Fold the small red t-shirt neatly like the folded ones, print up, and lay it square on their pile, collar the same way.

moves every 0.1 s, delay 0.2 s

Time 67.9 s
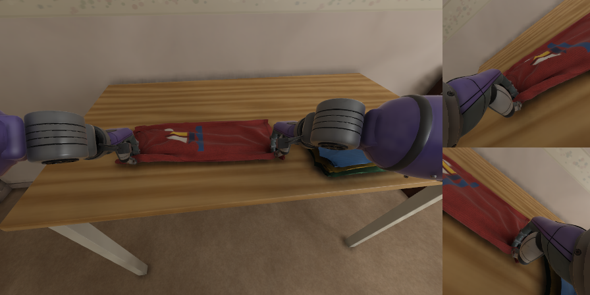C545 R541590335500600507490493599000t516545621i521558624m504556623r487557622e611536273 L440590329499600507510507401002t516457621i520441625m504441624r488443622e387516258 E494545

hold
Rt505526484i499477489m500492497r500498500 Lt503468481m500512495r500503500
Rr500498500 Li495523489
Rt504527484 Lt503468481m500512495
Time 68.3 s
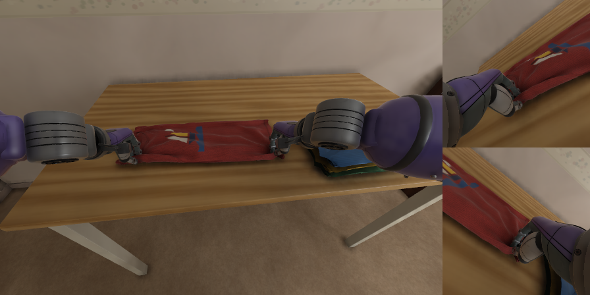C545 R541590335500600507490493599000t516548620i523557625m504556623r487555622e611536273 L440590329499600507510507401001t518457622i524441625m505441624r488445622e387516258 E494545

Ri498476489 Lt504467481i496524489
Lm501512495
Rt505527483m502491496r500499500 Li499525489
Lt504467480m501513494r500501499
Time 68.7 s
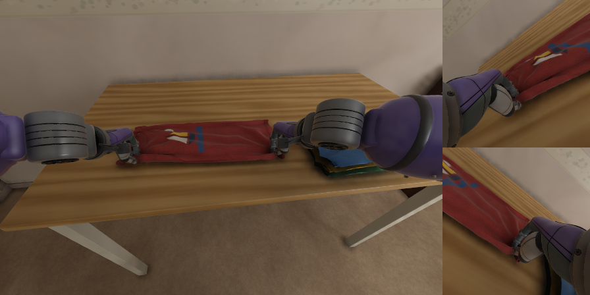C545 R541590335500600507490493599000t515549620i521558625m503556623r487553622e611536273 L440590329499600507510507401000t516457622i522441625m504442625r488446622e387516258 E494545

Ri498475488m501490496 L500500501i497526488
R500497502 L500497502
R500493504 L499493503r500501500
R499489505t505528482r500499500e500493502 L499489503
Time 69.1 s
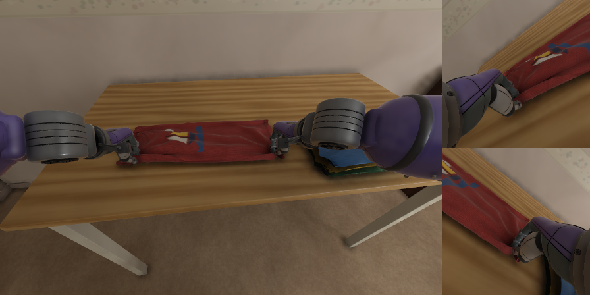C545 R541589335500600507490493599000t515548620i522557625m504555624r487552622e611536273 L440590330499600507510507401000t517457622i522441626m505442625r488447621e387516258 E494545

R499487506501500500500e500492502 L499487504501500500500
R499485507 L500486505
R500485509501500500500 L499485506e501495499
R500484510i497475488 L499484507e500497499
